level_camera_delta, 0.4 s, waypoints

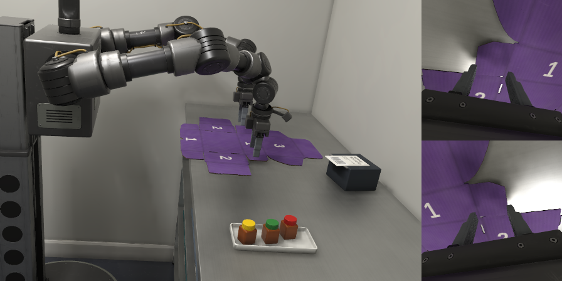R 203 501 1315, -1 99 11, 8 11 -99, 55. L 180 501 1609, 1 99 -11, 8 -11 -99, 55. Base. Camera 543, 4 35 94, 99 -11 0

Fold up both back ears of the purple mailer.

R501518499511500501500 L500519501489500499500 B500500500
